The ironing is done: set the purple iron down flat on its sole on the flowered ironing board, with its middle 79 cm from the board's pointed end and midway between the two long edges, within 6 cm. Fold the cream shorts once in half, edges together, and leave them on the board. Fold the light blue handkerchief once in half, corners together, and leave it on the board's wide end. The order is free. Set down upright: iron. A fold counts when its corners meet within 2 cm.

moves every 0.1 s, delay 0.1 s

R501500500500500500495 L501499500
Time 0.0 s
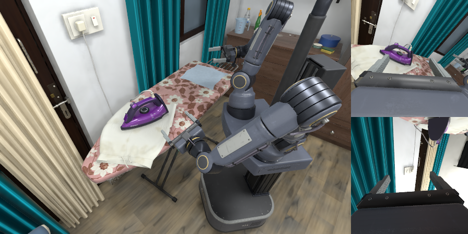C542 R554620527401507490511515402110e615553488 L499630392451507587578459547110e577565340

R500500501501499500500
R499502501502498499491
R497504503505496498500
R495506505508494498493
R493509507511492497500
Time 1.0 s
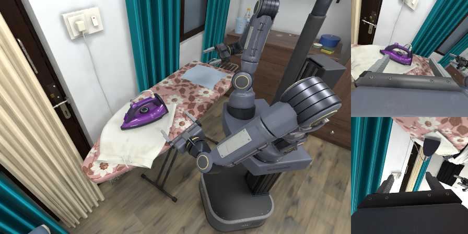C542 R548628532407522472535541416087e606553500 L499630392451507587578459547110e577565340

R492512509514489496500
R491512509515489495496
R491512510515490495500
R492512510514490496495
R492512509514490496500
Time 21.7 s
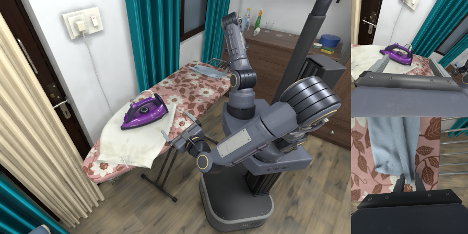C542 R600687591469595509556511582026e579579542 L499630392451507587578459547110e577565340

R503502503506500496500
R507502508504500497500
R510500513
R512497515501500499500
R512492515
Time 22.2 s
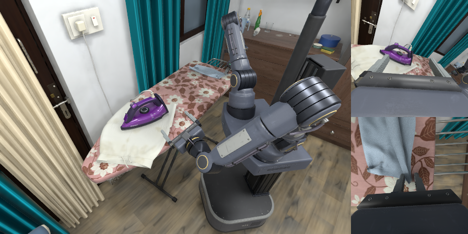C542 R602688594474595517557501582026e579579542 L499630392451507587578459547110e577565340

R507486513
R500481512500501501500
R486480511500503501500
R471483512500506500503e484492489
R459487512500508500500e479493488
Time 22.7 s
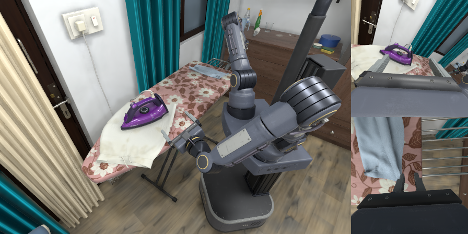C542 R602681602474595518558501581026e579579541 L499630392451507587578459547110e577565340

R453490513500508500500
R451491513500508500500
R450491513500509500500
R450491513500509500500
R451492513501509500500
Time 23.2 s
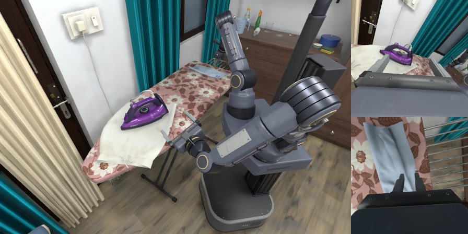C542 R578675609478595521570500571029e568576535 L499630392451507587578459547110e577565340

R452492513501508500500
R456492512500508500500
R464493510500507501500e480509497
R476495506500505501500e485507498
R487496503
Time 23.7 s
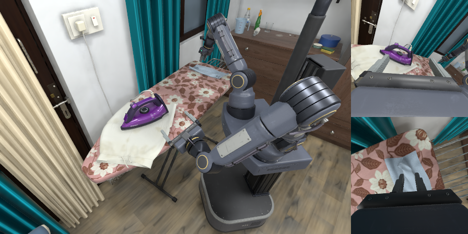C542 R553672615482595524580500560029e557579532 L499630392451507587578459547110e577565340

R495498501
hold
hold
R500500499500500500481
R495505497500498500500
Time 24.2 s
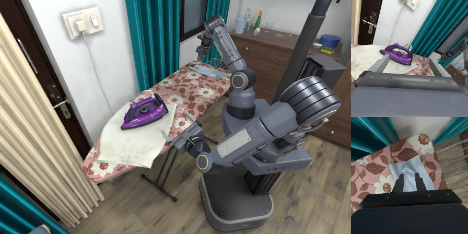C542 R550671616482595525581500559029e555580532 L499630392451507587578459547110e577565340

R489512495500496500471
R481522492500494500500
R475529490500493500500
R480527492500495500500
R489521496501497500500
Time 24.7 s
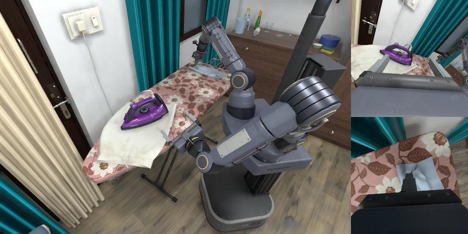C542 R540682613480595523575500566000e551584533 L499630392451507587578459547110e577565340

R496515498
R500510500500499501500
R504504504
R506501507
R507500509
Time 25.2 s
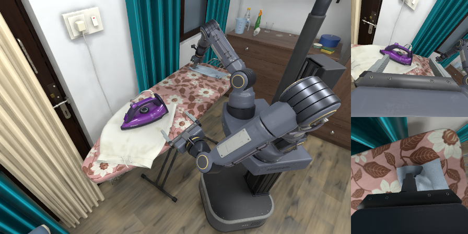C542 R539688613479595523574500567000e550588536 L499630392451507587578459547110e577565340

R508499510
R507498511
R508498511
R508499511
R508499511
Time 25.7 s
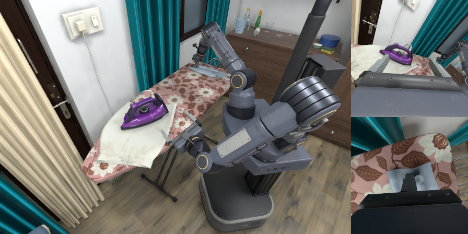C542 R542688619479595523574500567000e552591539 L499630392451507587578459547110e577565340

R508499511
R508499511
R508499511
R508499511
R508499510
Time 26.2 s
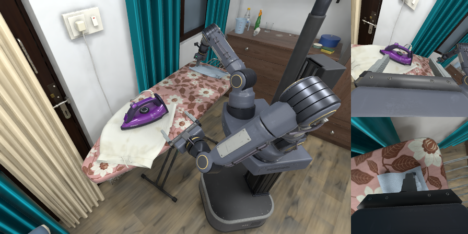C542 R546688625479595523574500567000e554595543 L499630392451507587578459547110e577565340

R508499511
R508499511e502511506
R508498511
R508498511
R508499511
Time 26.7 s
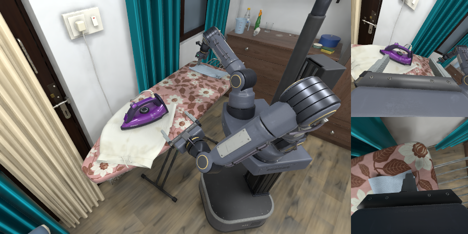C542 R550688631479595522574501567000e556600547 L499630392451507587578459547110e577565340

R506498509
R505495506500500500510
R504488502500501500508
R503480496500502500518
R503472486500504500500
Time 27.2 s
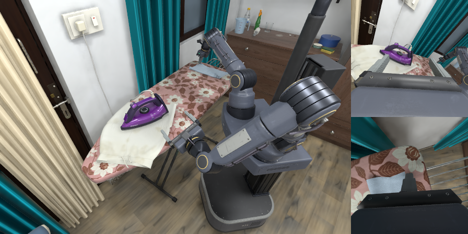C542 R553685636479595522575501567006e559602550 L499630392451507587578459547110e577565340

R505467475499507499525
R507464466498510499500
R508463461497511499518
R509463459497512498500
R509463459497512498512e500463462
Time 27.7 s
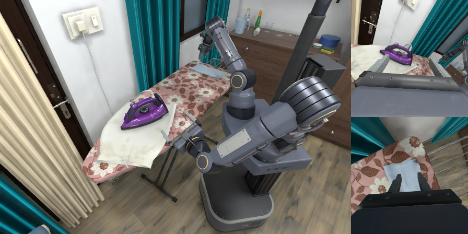C542 R555668620484596523584501555044e557584537 L499630392451507587578459547110e577565340

R508462458497512499500e504463460
R508463459497512499509
R508464460497512498500
R508465461497512498500
R507473469498509499500
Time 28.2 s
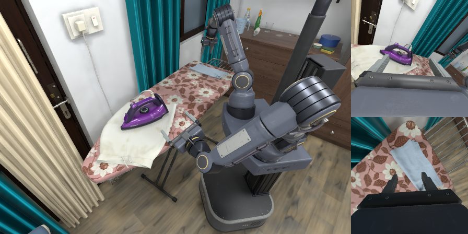C542 R559649599492597521594500535065e561564516 L499630392451507587578459547110e577565340

R505482480498506499500
R503491490
hold
hold
hold
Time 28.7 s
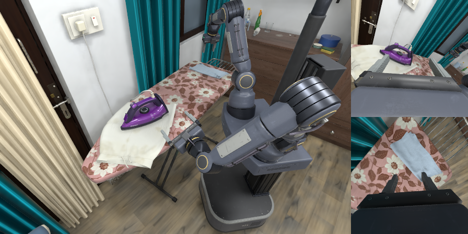C542 R560642592494598520596500528065e570557507 L499630392451507587578459547110e577565340

R500505505501499500486
R499514512501497501472
R498525522502494501500
R498535530503492501460
R497540534503491501462
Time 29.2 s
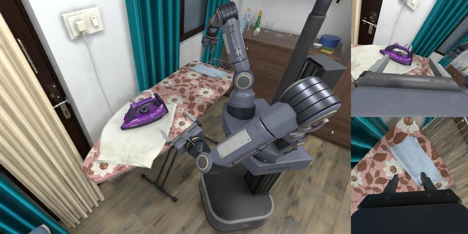C542 R559650599492597521594500533054e564561512 L499630392451507587578459547110e577565340

R497541534503491502463
R496541534503491502500e487535536
R496541534503491502482e490538535
R496541534503490502500e495538534
R496538531504491502500
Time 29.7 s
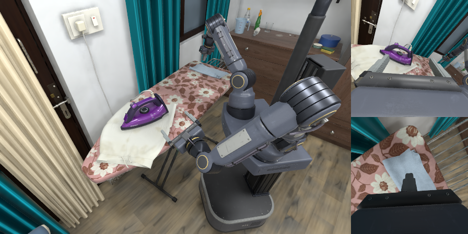C542 R557673617486596523588501548000e556579532 L499630392451507587578459547110e577565340

R497532524503493501500
R498525515502496501500
R498518507
R499511502501499500500
R496505500
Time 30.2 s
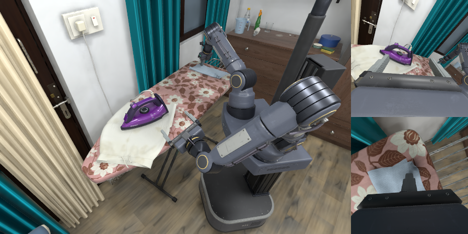C542 R556688626483595525583501556000e556593544 L499630392451507587578459547110e577565340

R493502499
R490500499
R488500499
R487500499
R487500499
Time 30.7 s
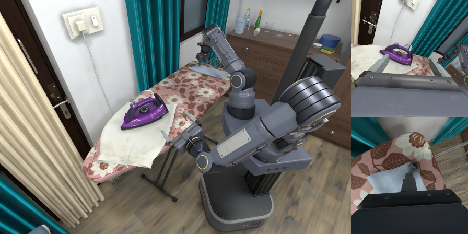C542 R552689626483595525583500556000e555595543 L499630392451507587578459547110e577565340

R490499499
R494498499
R498497501
R501496504
R502497509
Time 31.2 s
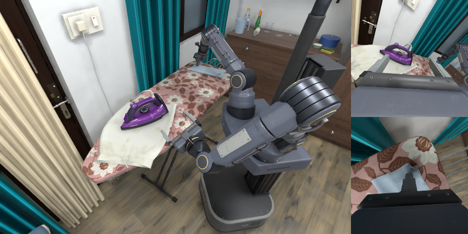C542 R547688627483595525583500556000e553596543 L499630392451507587578459547110e577565340

R501499514
R502500516
R503499517
R505499516
R506498516
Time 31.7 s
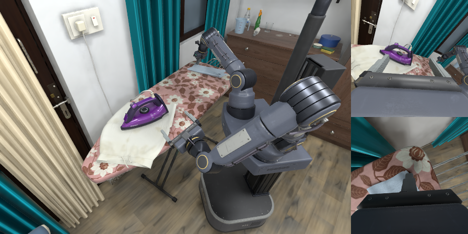C542 R548688634483595525583500556000e555602547 L499630392451507587578459547110e577565340

R506496515
R506492512
R507485506
R509479499
R515477487
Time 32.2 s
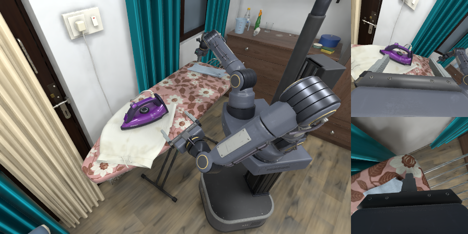C542 R551684641483595525583500556000e559606551 L499630392451507587578459547110e577565340

R522479474e497465482
R528481463
R530484459
R532487458500502500500
R534490458500504500500
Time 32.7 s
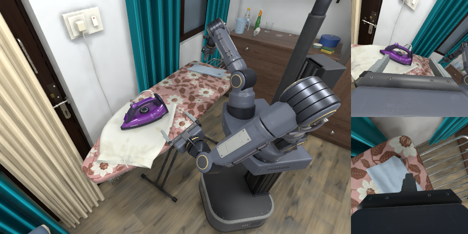C542 R563674625482595526583500556000e560587541 L499630392451507587578459547110e577565340

R537494458499506500500
R538498459499508500500
R539501459499510500500
R538501460500510500500
R538501460500510499500
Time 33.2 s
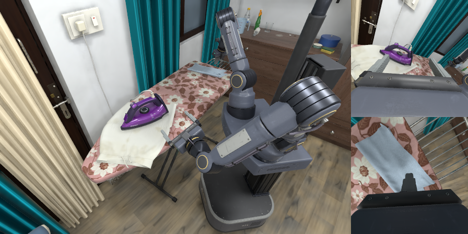C542 R580673605485595528589501546000e568571530 L499630392451507587578459547110e577565340

R536501462499509499500
R527501471499507500500
R519500481500505500500
R510500490
hold
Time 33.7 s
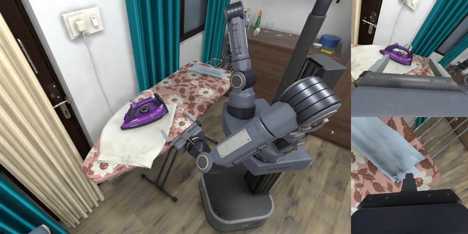C542 R596674588490595530595500532000e576563522 L499630392451507587578459547110e577565340

hold
hold
hold
R498505505
R495512511e487514514
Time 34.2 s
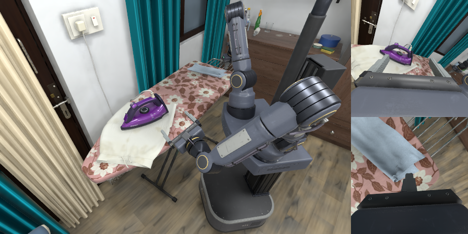C542 R597674588490595530595500532000e577562522 L499630392451507587578459547110e577565340

R491520518e483521522
R487526522
R491524517
R495520510
R498513504
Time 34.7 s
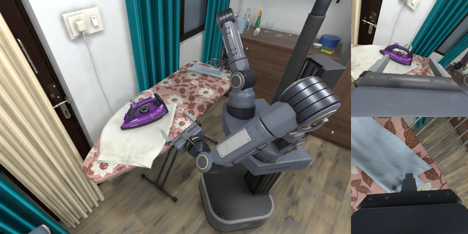C542 R592685597490595529595500532000e570572532 L499630392451507587578459547110e577565340

R500508500
R501504497500501500500
R501501494500502500500
R500500491500504500500
R500500488500505500500
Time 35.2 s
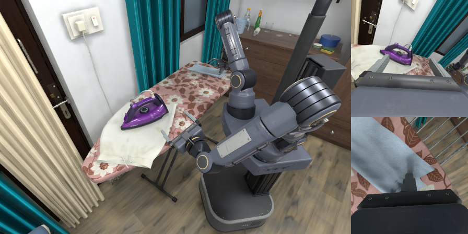C542 R591689596491595529595500530000e569575535 L499630392451507587578459547110e577565340

R499500486500505500500
R499500486500505500500
R499500486500505501500
R500500487500504501500
R501500490499503500500
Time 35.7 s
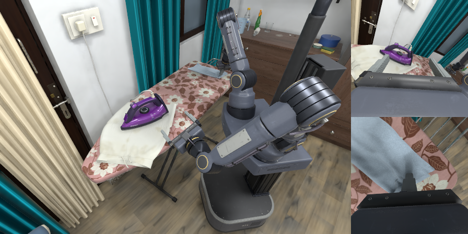C542 R591689590493595531598500522000e569571531 L499630392451507587578459547110e577565340

R500500494499502500500
R500500497
R501500498500501500500
R501500499
hold
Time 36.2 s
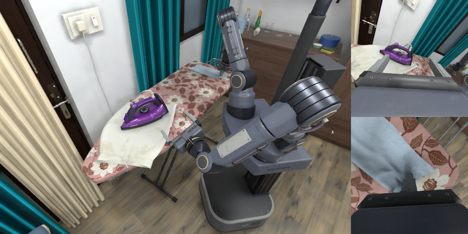C542 R590689587494595530598500518000e570570530 L499630392451507587578459547110e577565340

hold
R500500499500499500500
R499500497500498500500
R497500495500496500500
R496500493500496500500
R497500494500496500500
